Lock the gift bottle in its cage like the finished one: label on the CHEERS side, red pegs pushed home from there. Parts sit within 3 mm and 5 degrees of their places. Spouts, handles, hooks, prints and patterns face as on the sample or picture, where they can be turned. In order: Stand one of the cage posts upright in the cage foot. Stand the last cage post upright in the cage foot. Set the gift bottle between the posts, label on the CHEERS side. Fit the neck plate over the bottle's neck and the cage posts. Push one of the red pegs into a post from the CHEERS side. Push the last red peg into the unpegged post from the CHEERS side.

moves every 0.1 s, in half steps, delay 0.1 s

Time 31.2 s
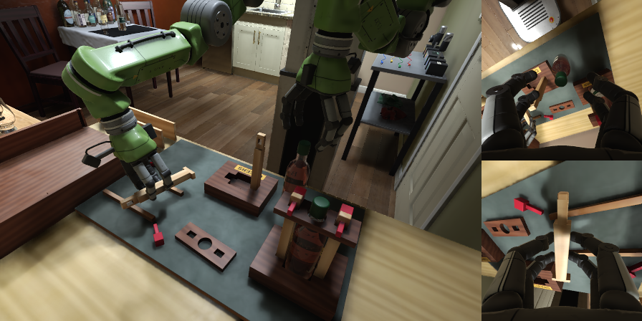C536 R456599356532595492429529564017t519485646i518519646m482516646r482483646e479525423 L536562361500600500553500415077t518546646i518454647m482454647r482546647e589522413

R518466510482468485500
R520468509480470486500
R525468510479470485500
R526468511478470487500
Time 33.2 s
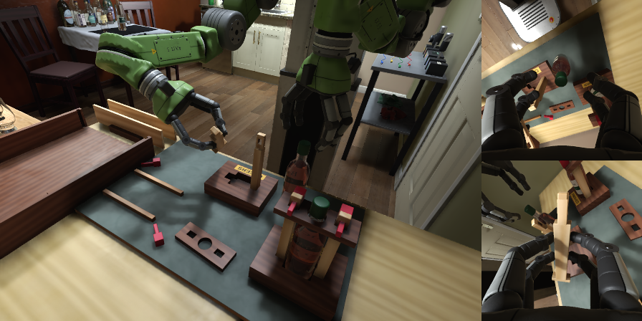C536 R488572367579554472441557443017t519485646i518519646m482516646r482483646e489531443 L536562361500600500553500415077t518546646i518454647m482454647r482546647e589522413

R532496513464484492500
R531498512464486492500
R529502511464486492500
R525504510464488492500
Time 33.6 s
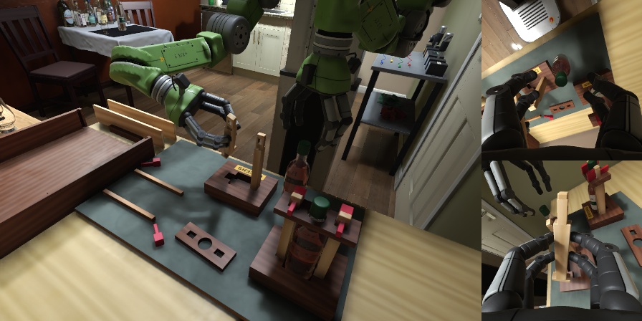C536 R496570370586540468452541422017t519485646i518519646m482516646r482483646e492534447 L536562361500600500553500415077t518546646i518454647m482454647r482546647e589522413

R523508509463488494500
R520510509463490494500
R517514507463490494500
R511518505463492494500
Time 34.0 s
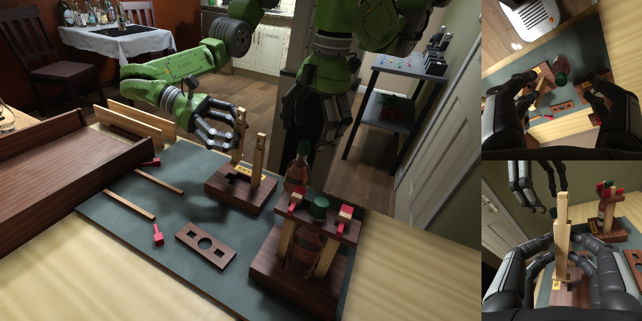C536 R500572371590527467461521411017t519485646i518519646m482516646r482483646e493537449 L536562361500600500553500415077t518546646i518454647m482454647r482546647e589522413

R508522503467494494500
R505524503473496496500
R505520503484498498500
R502514504493498500500
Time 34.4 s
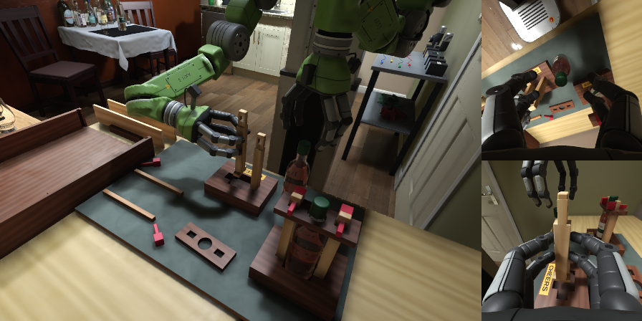C536 R502576372592516466465502406017t519485646i518519646m482516646r482483646e492539448 L536562361500600500553500415077t518546646i518454647m482454647r482546647e589522413

R502506501497500500500
R502502501
hold
hold
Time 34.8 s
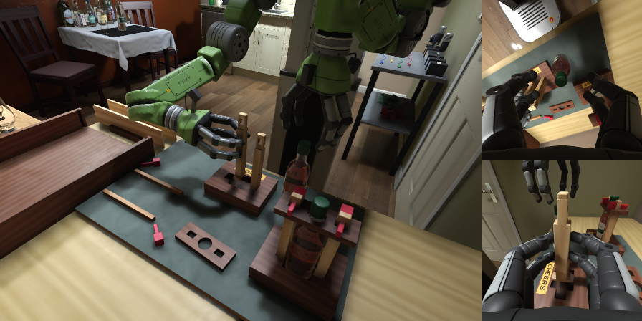C536 R502578372593516465465500406017t519485646i518519646m482516646r482483646e491540447 L536562361500600500553500415077t518546646i518454647m482454647r482546647e589522413

R502504501499500502500
R503508502496500502500
R505518503495502504500
R502526504495504504500
R499528504496502502500
